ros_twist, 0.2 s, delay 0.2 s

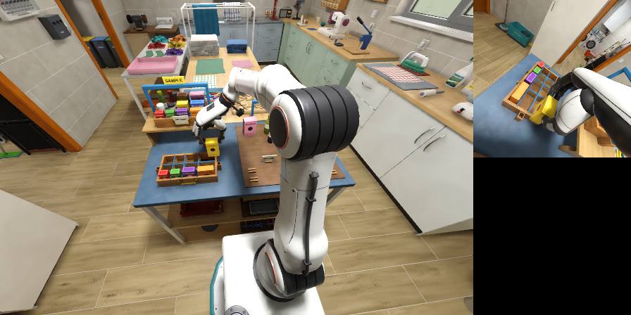R 571 204 170, 0 1 -100, -1 100 1, 52, tips 21 31 176, 34 104 178, 9 104 177, -14 60 80, -31 60 72. Base. Camera 18 148 686, 64 -7 -76, -11 -99 0

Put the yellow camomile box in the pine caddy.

twist: {linear: {x: -0.086, y: 0.196, z: 0.000}, angular: {x: 0.00, y: 0.00, z: 0.00}}
gripper: {position: 0.037}
thumb: {thumb_x: 0.000, thumb_y: 0.000, thumb_z: 0.000}
index: {index_x: 0.000, index_y: 0.000, index_z: 0.000}
middle: {middle_x: 0.000, middle_y: 0.000, middle_z: 0.000}
ring: {ring_x: 0.000, ring_y: 0.000, ring_z: 0.000}
little: {little_x: 0.000, little_y: 0.000, little_z: 0.000}
cmd_vel: {linear: {x: 0.000, y: 0.000}, angular: {z: 0.00}}
